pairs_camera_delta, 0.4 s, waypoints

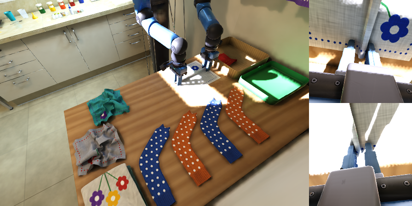R 135 -124 849, 9 63 77, 51 64 -58, 19. L 324 -221 907, 8 63 77, -51 -64 58, 24. Base. Camera 601, -8 -63 -77

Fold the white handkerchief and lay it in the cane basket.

R: position x=+0 y=+1 z=+2 rotation rx=+0.0 ry=+0.1 rz=+0.0 grip=-1 | L: position x=+0 y=+1 z=+1 rotation rx=+0.0 ry=+0.0 rz=+0.0 grip=-3
